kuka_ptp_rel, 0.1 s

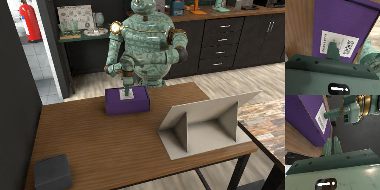R joints 43 6 -65 123 -9 -97 -14, 517 37 131, 97 19 -16, 14 11 98, 10. L joints 106 25 -89 78 122 -104 31, 622 124 96, 7 -7 -100, -81 -58 -2, 0. Torso joints 192. Base. Camera 1455 667 739, -74 -39 -55, -46 89 -1

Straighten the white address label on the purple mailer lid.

R: PTP_REL {A1 -0.02, A2 -0.02, A3 -0.02, A4 0.06, A5 -0.03, A6 -0.05, A7 -0.02}
L: PTP_REL {A1 0.51, A2 0.03, A3 -0.05, A4 0.48, A5 0.53, A6 -0.34, A7 0.62}
